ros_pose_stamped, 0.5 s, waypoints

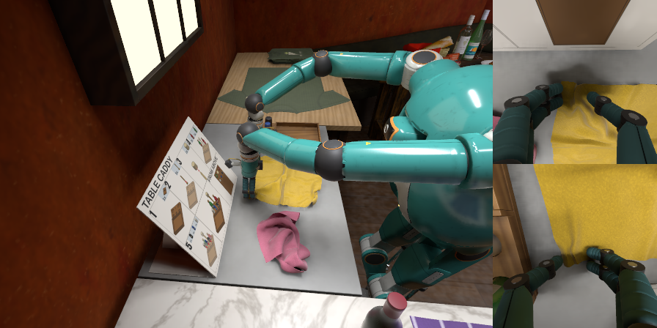R 579 -222 23, -1 1 -100, 1 100 1, 34, tips 0 -26 146, 12 25 147, -12 24 146. L 579 -17 24, -1 -1 -100, -6 -100 1, 34, tips 0 26 145, 12 -25 146, -12 -25 147. Base. Camera 484 718 711, 11 -78 -61, -99 -11 -4
right_pose: {position: {x: 0.5786, y: -0.2223, z: 0.0229}, orientation: {x: -0.003, y: -1.000, z: -0.005, w: 0.005}}
right_gripper: {position: 0.0336}
right_thumb: {thumb_x: 0.0000, thumb_y: -0.0261, thumb_z: 0.1457}
right_index: {index_x: 0.0115, index_y: 0.0248, index_z: 0.1465}
right_middle: {middle_x: -0.0115, middle_y: 0.0244, middle_z: 0.1465}
left_pose: {position: {x: 0.5788, y: -0.0166, z: 0.0238}, orientation: {x: 1.000, y: -0.029, z: -0.004, w: 0.006}}
left_gripper: {position: 0.0342}
left_thumb: {thumb_x: 0.0000, thumb_y: 0.0263, thumb_z: 0.1453}
left_index: {index_x: 0.0115, index_y: -0.0251, index_z: 0.1464}
left_middle: {middle_x: -0.0115, middle_y: -0.0249, middle_z: 0.1467}
base: {forward: 0.0000, left: 0.0000, turn_left: 0.000}

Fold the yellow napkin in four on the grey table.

right_pose: {position: {x: 0.5788, y: -0.2303, z: 0.0460}, orientation: {x: 0.001, y: -1.000, z: -0.002, w: 0.004}}
right_gripper: {position: 0.0338}
right_thumb: {thumb_x: 0.0000, thumb_y: -0.0265, thumb_z: 0.1450}
right_index: {index_x: 0.0115, index_y: 0.0250, index_z: 0.1472}
right_middle: {middle_x: -0.0115, middle_y: 0.0241, middle_z: 0.1468}
left_pose: {position: {x: 0.5783, y: -0.0068, z: 0.0507}, orientation: {x: 1.000, y: -0.029, z: -0.004, w: 0.006}}
left_gripper: {position: 0.0360}
left_thumb: {thumb_x: 0.0000, thumb_y: 0.0264, thumb_z: 0.1453}
left_index: {index_x: 0.0115, index_y: -0.0256, index_z: 0.1463}
left_middle: {middle_x: -0.0115, middle_y: -0.0258, middle_z: 0.1465}
base: {forward: 0.0007, left: -0.0002, turn_left: 0.000}
